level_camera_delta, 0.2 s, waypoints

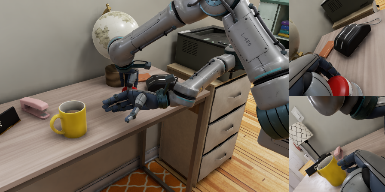R -69 406 655, -71 26 -66, -68 0 73, 93, tips 15 -10 122, 21 103 119, 4 105 123, -12 106 120, -29 101 99. L -30 442 860, 1 100 0, -17 0 -99, 52, tips 15 -11 123, 21 -77 123, 4 -80 123, -13 -74 120, -28 -71 107. Camera 498, 2 47 88, 100 -4 0

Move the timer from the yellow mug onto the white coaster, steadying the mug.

R500500500500500500500t500500500i500500501m500500500r500500500l500500500 L499504499500500500486t501454481i499531492m500520494r500507498l500500500
